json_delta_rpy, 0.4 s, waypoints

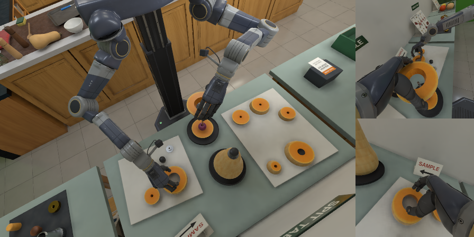R 577 -260 80, 6 33 -94, 100 0 6, 54, tips 15 12 124, 23 81 126, 6 81 125, -10 40 66, -21 39 59. L 418 -3 267, -20 -29 -93, -66 75 -9, 96, tips 16 21 118, 21 -115 120, 4 -113 122, -13 -108 120, -28 -105 102. Base. Camera 757 -198 866, -48 11 -87, 45 88 -14

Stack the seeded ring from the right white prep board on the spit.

{"right": {"grip": 0.57, "thumb": {"thumb_x": 0.0, "thumb_y": -0.1, "thumb_z": 0.0}, "index": {"index_x": 0.0, "index_y": -0.1, "index_z": 0.0}, "ring": {"ring_x": 0.0, "ring_y": -0.1, "ring_z": 0.0}, "little": {"little_x": 0.3, "little_y": 0.0, "little_z": 0.1}}, "left": {"position": {"x": 0.2, "y": 0.2, "z": 0.8}, "thumb": {"thumb_x": -2.4, "thumb_y": -9.8, "thumb_z": 3.0}, "index": {"index_x": -0.1, "index_y": 14.9, "index_z": 5.3}, "middle": {"middle_x": 0.7, "middle_y": 8.0, "middle_z": 1.5}, "ring": {"ring_x": 0.9, "ring_y": 9.9, "ring_z": 3.8}, "little": {"little_x": -0.1, "little_y": -0.5, "little_z": -0.3}}, "base": {"forward": -0.1, "left": 0.1, "turn_left": 0.0}}
